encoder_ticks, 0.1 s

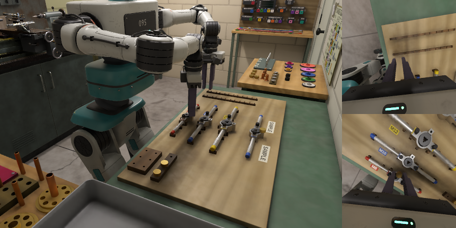R joints 87 10 -95 107 -94 85 -110, 339 22 63, 0 0 -100, 47 -88 0, 26. L joints 93 73 -100 135 -94 84 -27, 315 277 77, 0 0 -100, 100 2 0, 21. Torso joints 360. Base. Camera 656 -789 483, -40 80 -45, 89 45 0
3043,2167,962,3271,977,3015,792,26,3108,2881,908,3588,974,3008,1746,21,360,0,0,2048

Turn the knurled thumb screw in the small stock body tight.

3048,2164,957,3270,980,3013,577,0,3108,2881,908,3588,974,3008,1745,21,360,0,0,2048
